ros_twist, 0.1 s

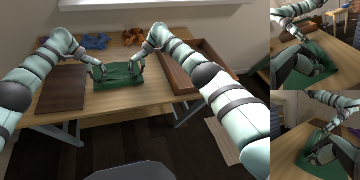R 575 -116 35, -49 4 -87, 4 100 3, 19, tips 13 23 105, 17 56 106, 4 55 105. L 576 69 33, -50 -4 -87, -3 100 -3, 22, tips 13 -22 104, 17 -57 105, 4 -56 106. Base. Camera 204 -16 487, 52 -14 -84, -18 -98 5

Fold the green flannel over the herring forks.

right_twist: {linear: {x: 0.011, y: -0.008, z: 0.026}, angular: {x: 0.01, y: -0.40, z: 0.01}}
right_gripper: {position: 0.029}
right_thumb: {thumb_x: 0.000, thumb_y: 0.000, thumb_z: 0.000}
right_index: {index_x: 0.000, index_y: 0.000, index_z: 0.000}
right_middle: {middle_x: 0.000, middle_y: 0.000, middle_z: 0.000}
left_twist: {linear: {x: 0.016, y: 0.010, z: 0.028}, angular: {x: 0.01, y: -0.38, z: 0.04}}
left_gripper: {position: 0.030}
left_thumb: {thumb_x: 0.000, thumb_y: 0.000, thumb_z: 0.000}
left_index: {index_x: 0.000, index_y: 0.000, index_z: 0.000}
left_middle: {middle_x: 0.000, middle_y: 0.000, middle_z: 0.000}
cmd_vel: {linear: {x: 0.000, y: 0.000}, angular: {z: 0.00}}
